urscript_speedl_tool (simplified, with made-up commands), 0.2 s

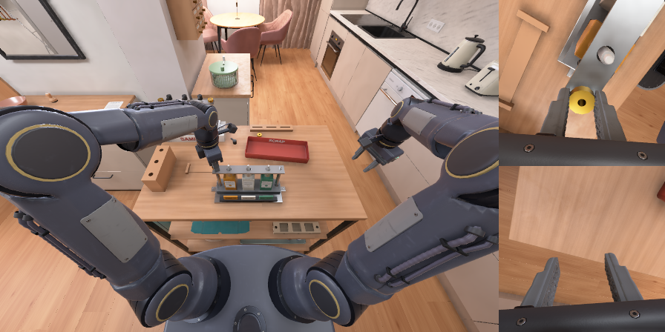R 407 474 375, 0 100 10, -40 -9 91, 48. L -130 501 383, 0 100 0, 42 0 -91, 25. Base. Head 0 53. Camera 683, 0 80 61, 100 0 0

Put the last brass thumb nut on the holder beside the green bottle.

right: speedl(in_tool([0.098, 0.234, 0.082, -0.26, -0.14, -0.64]), a=5)
right: rq_move(144)
left: speedl(in_tool([0.000, 0.000, 0.000, 0.00, 0.00, 0.00]), a=5)
left: rq_move(226)
set_base([0.000, 0.000, 0.00])
set_head([0.00, 0.00])
